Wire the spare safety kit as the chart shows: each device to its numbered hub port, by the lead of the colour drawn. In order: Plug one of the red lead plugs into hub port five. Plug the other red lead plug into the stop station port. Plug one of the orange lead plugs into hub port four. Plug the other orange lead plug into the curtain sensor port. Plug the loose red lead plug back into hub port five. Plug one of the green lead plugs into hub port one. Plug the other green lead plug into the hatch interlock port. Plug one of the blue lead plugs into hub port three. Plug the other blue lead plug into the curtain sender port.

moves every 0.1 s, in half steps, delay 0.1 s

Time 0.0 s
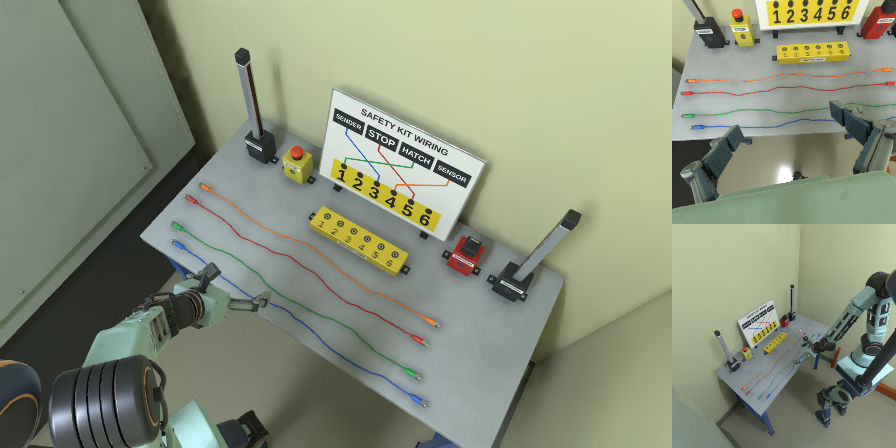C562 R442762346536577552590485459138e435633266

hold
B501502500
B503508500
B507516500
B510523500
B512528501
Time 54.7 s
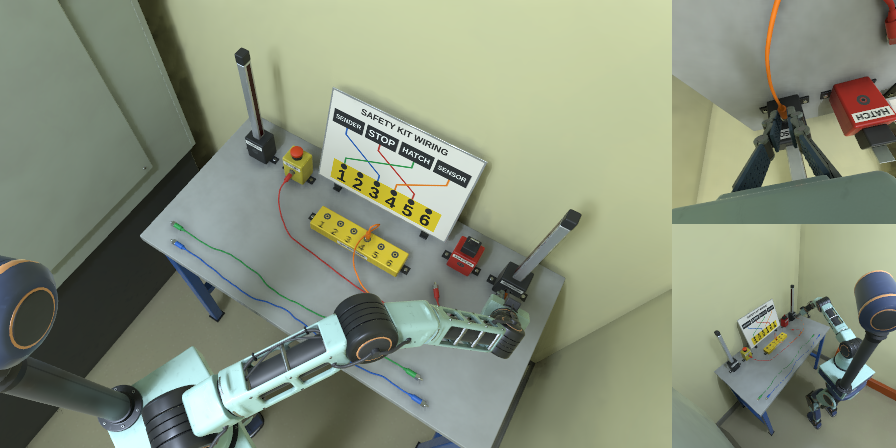C562 R607800349536576554416501555013e507700304

R496498498502500501529
hold
hold
hold
hold
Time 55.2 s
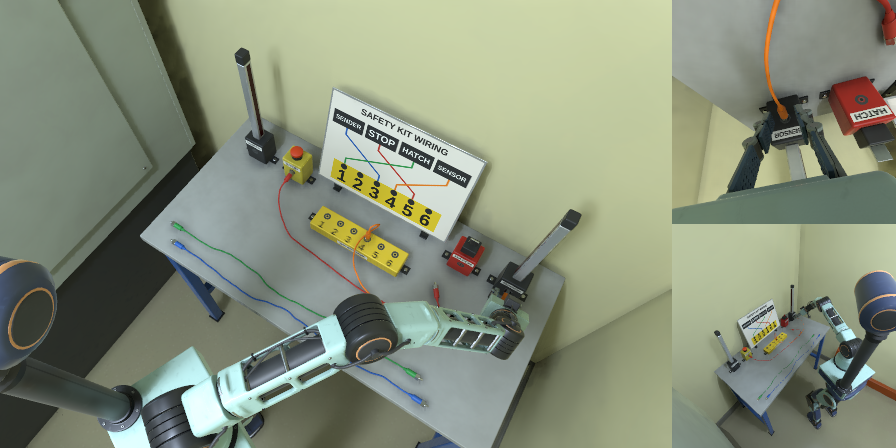C562 R606800348536576555416500555042e507700304

hold
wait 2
R492484488
R485466476
R475446463498498499500
R469440456498496499500
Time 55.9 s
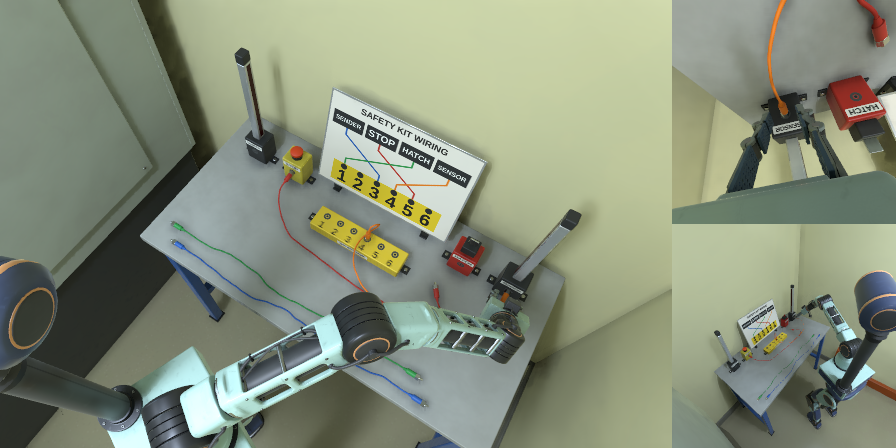C562 R603793344536576555416501555042e505691302

R469450462494486493500
R473466473491476485500
R477484488490470483500
R484496497489468484500
R487502501489468484500e504496486
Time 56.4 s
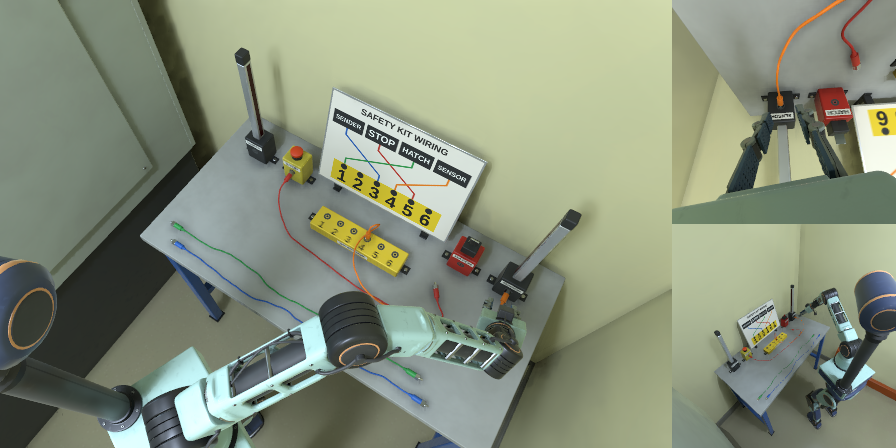C562 R596785338534575557408515535042e501681298

R487502501488468482500
R486500498489468480500
R487500501491468481500
R486502502490468483500
R486502502490468483500
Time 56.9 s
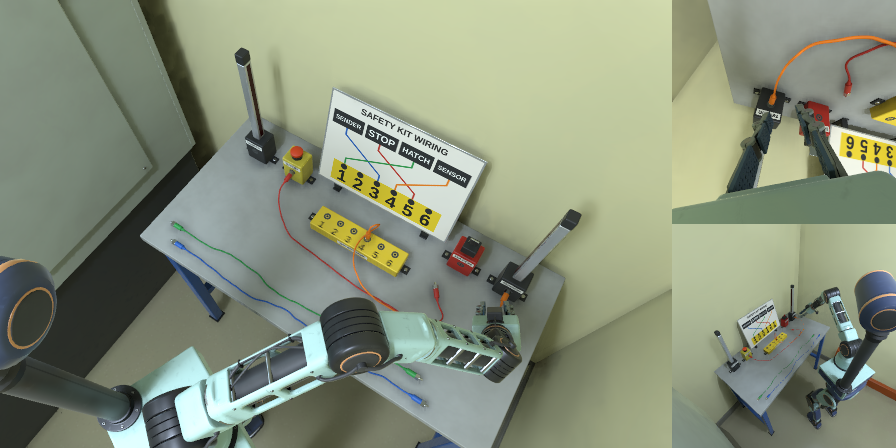C562 R593785338530575559406534504042e501680295

R487500501491468481500
R487500501491470481500
R487500501491470481500
R488500503491468481500
R488500501494468480500
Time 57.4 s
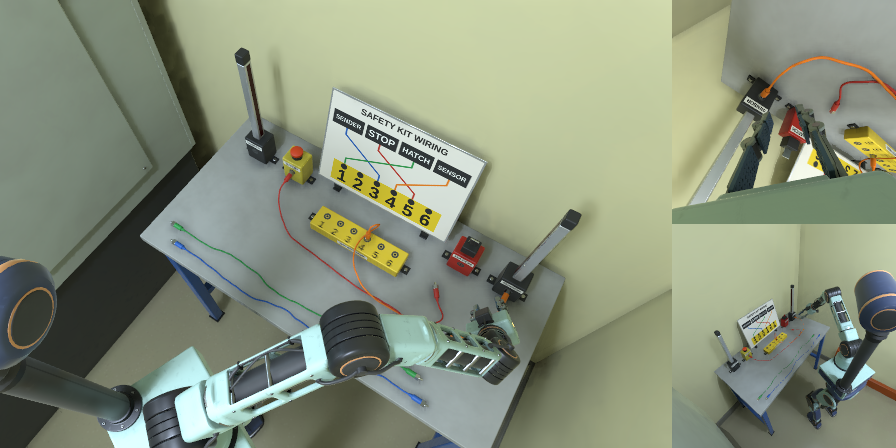C562 R589785338526575561418550473042e501679294

R488500501494468480500
R486500502494470480500
R486500502494470480500
R488500501494470480500
R488500501494468480500
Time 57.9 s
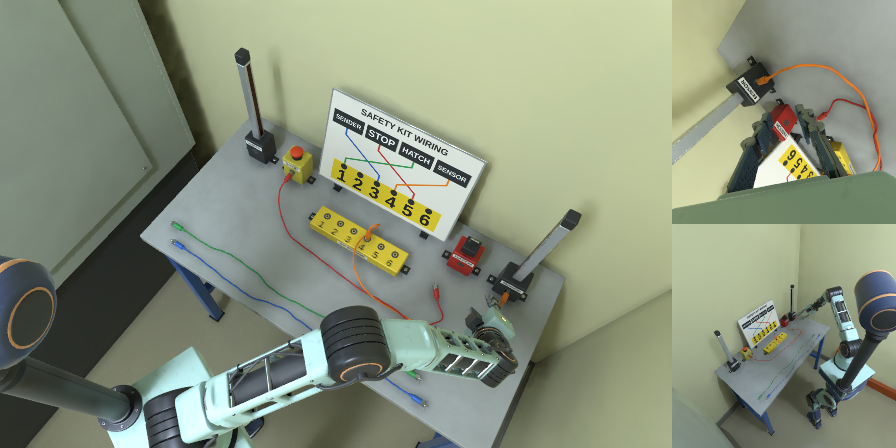C562 R585785339522574564444563446042e501678291

R487500505494468480500
R487500505494470480500
R488500503495470478500
R488500501495468478500
R490502502496470479500
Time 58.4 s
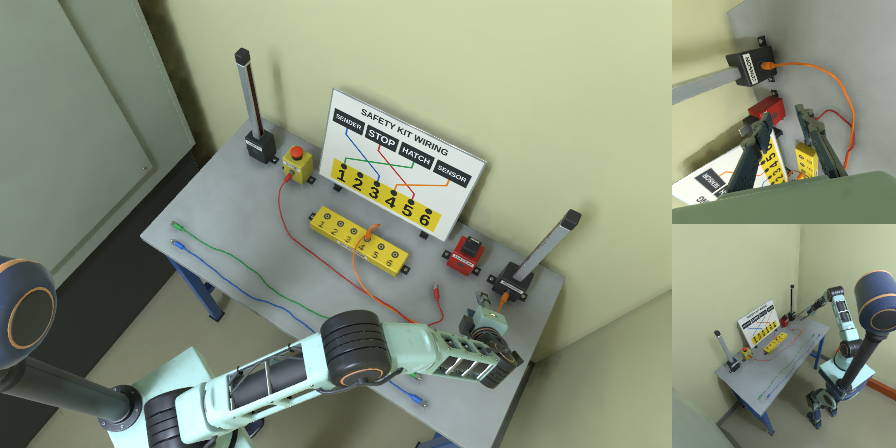C562 R582785340518574565473568431042e502677290

R489502506496470479500
R487502505496470479500
R488502503495468478500
R489504504496468479500
R489504506496470479500
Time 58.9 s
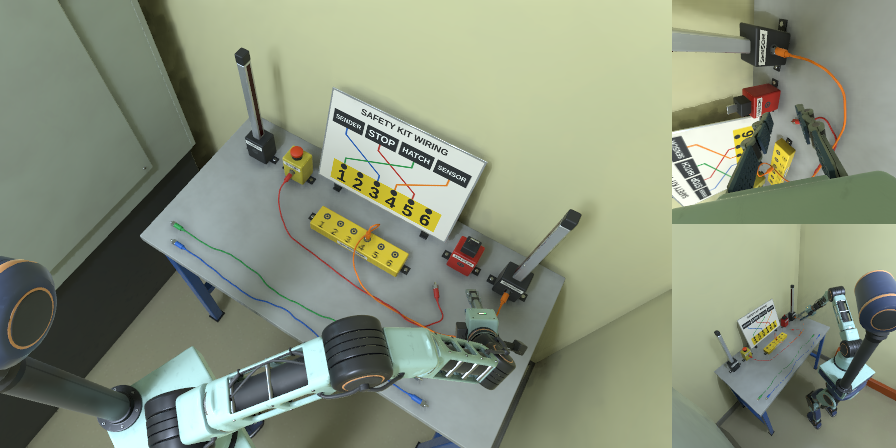C562 R579786341514573567509567426042e502678288

R489504504497470477500
R489504504497470477500
R489508506499470478500
R490508507499470478500e506506485
R491508505499470478500
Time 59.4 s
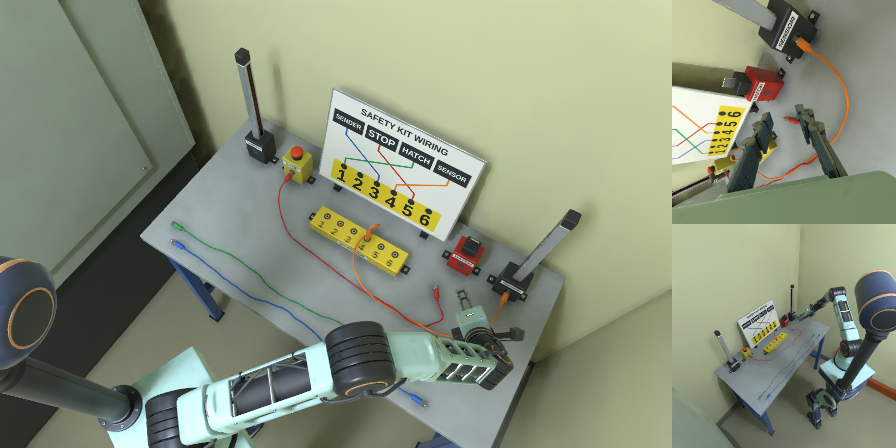C562 R576787343510571569543559432042e504679286

R490508507499470478500
R488510508500470476500
R489512506500472476500
R489512504500472476500
R490512507499470478500
